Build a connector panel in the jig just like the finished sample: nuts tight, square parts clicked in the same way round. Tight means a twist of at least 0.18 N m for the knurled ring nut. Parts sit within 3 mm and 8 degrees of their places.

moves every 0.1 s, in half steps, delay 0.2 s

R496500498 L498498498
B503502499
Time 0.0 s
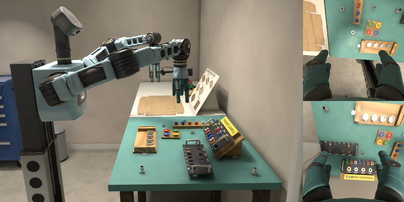C515 R532568531500600500493500600112t519434631i519566631m481566631r481434631e476524479 L504561617500600500506500400112t519566631i519434631m481434631r481566631e437519652

B510506497
B520511495
B530516493
B539521491
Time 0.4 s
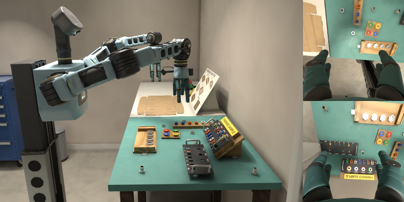C515 R534567531500600500494500600112t519434631i519566631m481566631r481434631e478524480 L506560617500600500506500400112t519566631i519434631m481434631r481566631e439519653

B545524489
B548526488
R496496498 B549527488
B548526488
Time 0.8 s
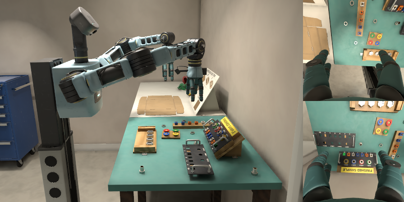C515 R552568538500600500497500600112t519434631i519566631m481566631r481434631e491524488 L527561625500600500503500400112t519566631i519434631m481434631r481566631e457519661

B545524489
B540522490
B533518492
B523513494
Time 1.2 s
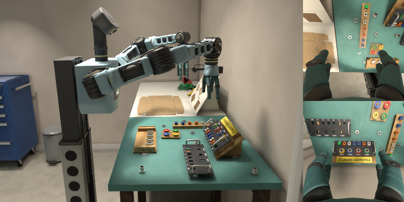C515 R571568545500600500500500600112t519434631i519566631m481566631r481434631e509524496 L549561633500600500500500400112t519566631i519434631m481434631r481566631e481519671

B513507497
hold
hold
hold
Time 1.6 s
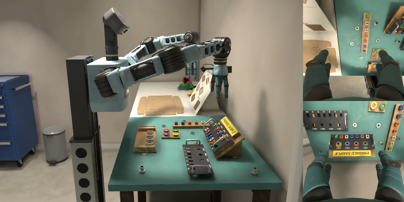C515 R580568548500600500502500600112t519434631i519566631m481566631r481434631e519524500 L559561636500600500498500400112t519566631i519434631m481434631r481566631e494518676

hold
hold
hold
hold
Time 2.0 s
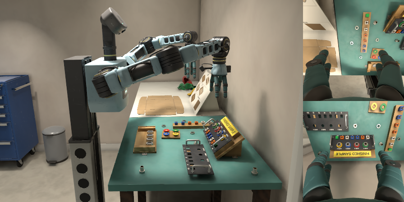C515 R579568547500600500502500600112t519434631i519566631m481566631r481434631e519524500 L558561635500600500498500400112t519566631i519434631m481434631r481566631e494519676

hold
L496502494500498500500t500495500i500505500m500505500r500495500
L502510490500494502500t500488500i500512500m500512500r500488500
L509522484500488504500t500488500i500512500m500512500r500488500
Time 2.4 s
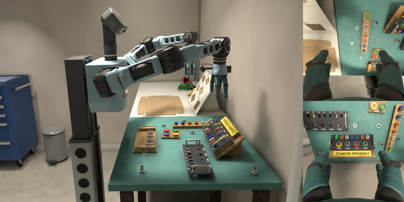C515 R579568547500600500502500600112t519434631i519566631m481566631r481434631e519524500 L558561635500600500498500400112t519566631i519434631m481434631r481566631e494519676

L511530478500482504500t500489500i500511500m500511500r500489500
L513540471500478506500t500489500i500511500m500511500r500489500
L515546465500474506500t500489500i500511500m500511500r500489500
L518550461500472508500t500489500i500511500m500511500r500489500
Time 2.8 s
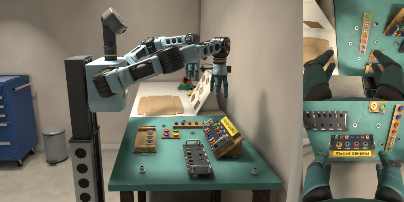C515 R579568547500600500502500600112t519434631i519566631m481566631r481434631e519524501 L560565633498600500505500400089t519552631i519447631m481447631r481553631e496519674

L520552461500470508500t500489500i500511500m500511500r500489500
L520554461498470508500t500489500i500511500m500511500r500489500
L520552461498470506500t500489500i500511500m500511500r500489500
L520552461498470506500t500488500i500512500m500512500r500488500
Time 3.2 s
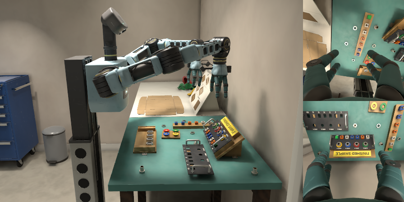C515 R579568547500600500502500600112t519434631i519566631m481566631r481434631e519524501 L563573627493600499521500402062t519538631i519460631m481460631r481540631e501520670

L520552461498470506500t500488500i500512500m500512500r500488500
L520552461496470506500t500494500i500511500m500511500r500489500
L520552459496472506500t500495500i500506500m500506500r500494500e534516463
L520552459496472506500t500498499i500503499m500503499r500497499
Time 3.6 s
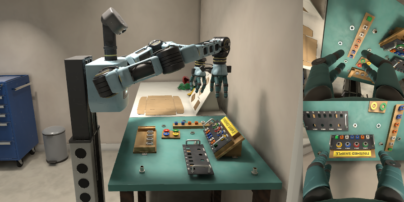C515 R579568547500600500502500600112t519434631i519566631m481566631r481434631e519524501 L567582621489599496537500407035t519524631i519473632m481473632r481527632e507523665

L520552459496470506500t500494498i500507498m500507498r500493498
L520552461496470506500t500499500i500502500m500502500r500498500
L522552461496470506500i500501500m500501500
L522554459494470506500t500502501
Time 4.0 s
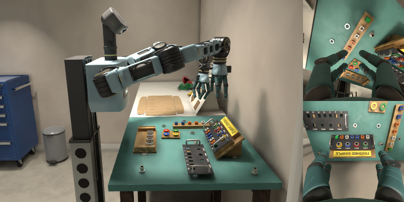C515 R579568547500600500502500600112t519434631i519566631m481566631r481434631e519524500 L570591614486599492552500415024t519519630i519479631m481479631r481521631e512525659

L522554459494470506500
L522552459494470504500
L522550459494470504500
L522550459494470504500
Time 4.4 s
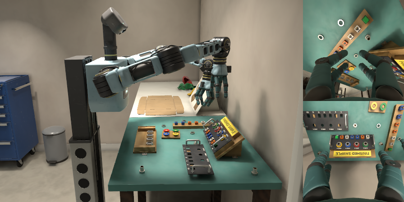C515 R579568547500600500502500600112t519434631i519566631m481566631r481434631e519524500 L574600608483598486566500425025t519521631i519479631m481479631r481521631e517531654

L522552459494470504500
L524552459494470504500
L522550459494470504500
L522546463494472504500
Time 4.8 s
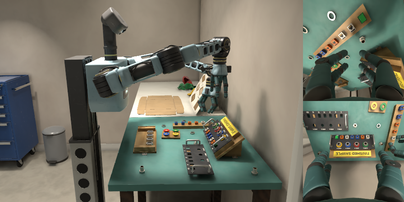C515 R579568547500600500502500600112t519434631i519566631m481566631r481434631e519524500 L578608601483597480577500437025t519521631i519479631m481479631r481521631e521536648

L517542467494476502500
L513532475496482500500
L509522482496486500500
hold
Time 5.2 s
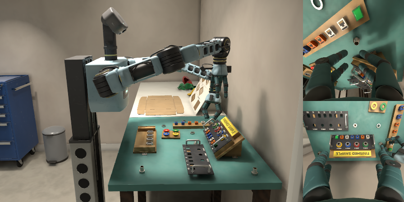C515 R579568547500600500502500600112t519434631i519566631m481566631r481434631e519524500 L582616595484595474586501449025t519521631i519479631m481479631r481521631e523543641

L500504496
hold
hold
hold
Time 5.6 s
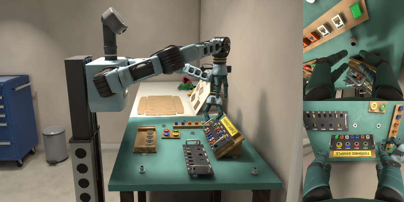C515 R579568547500600500502500600112t519434631i519566631m481566631r481434631e519524500 L583618593485595472588500453025t519521631i519479631m481479631r481521631e524545639

hold
L496498500
L494496500
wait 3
L498502500500490500500
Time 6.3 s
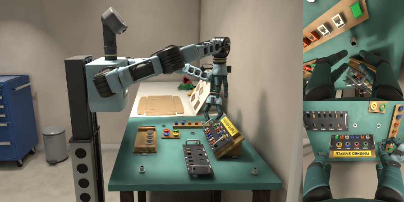C515 R579568547500600500502500600112t519434631i519566631m481566631r481434631e519524500 L583618593485595472588500453025t519521631i519479631m481479631r481521631e524545640

L498506498500478500500
L500512498500460500500
L502516500500442500500
L506520500500428500500e493484520
L506522500500420500500e491482522
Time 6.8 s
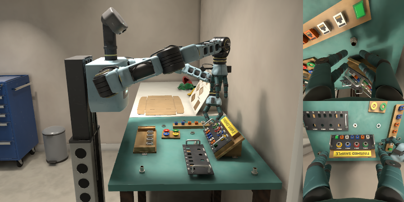C515 R579568547500600500502500600112t519434631i519566631m481566631r481434631e519524500 L583619593488595471593500462025t519521631i519479631m481479631r481521631e523545641

L506526502500422500500e495486514
L506526502500428500500
L504526502500446500500
L502524502500464500500
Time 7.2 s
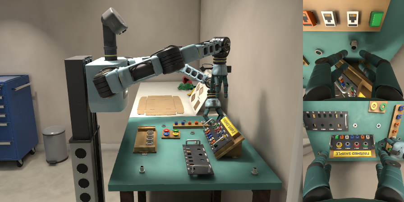C515 R579568547500600500502500600112t519434631i519566631m481566631r481434631e519524500 L585623593501595469600500504025t519521631i519479631m481479631r481521631e522542645

L498520500e498516504
L496516500500492500500t500495500i500505500m500505500r500494500e502520500
Le502518500
L498504500t500495500r500494500
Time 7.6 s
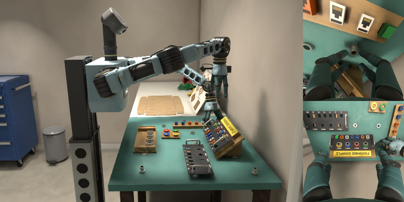C515 R579568547500600500502500600112t519434631i519566631m481566631r481434631e519524500 L586627593508595470596500528025t519521631i519479631m481479631r481521631e522542646

Lt500495500i500505500m500505500r500494500
Lt500495500i500505500m500505500
Lt500499500i500501500m500501500r500498500
Lt500495497i500507497m500506497r500492496
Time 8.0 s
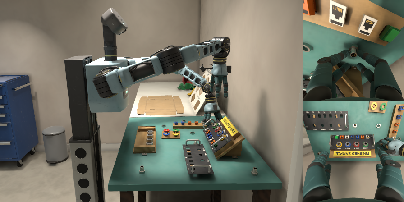C515 R579568547500600500502500600112t519434631i519566631m481566631r481434631e519524500 L586629594509595470596501529015t519515631i519484631m481484631r481515631e522544646

Lt500491495i500514493m500512494r500486493
Lt500489495i500517492m500515493r500485492
L494492498500502498500i500518492m500512494r500488494
L488484497500508498500t500489496m500511495r500490495
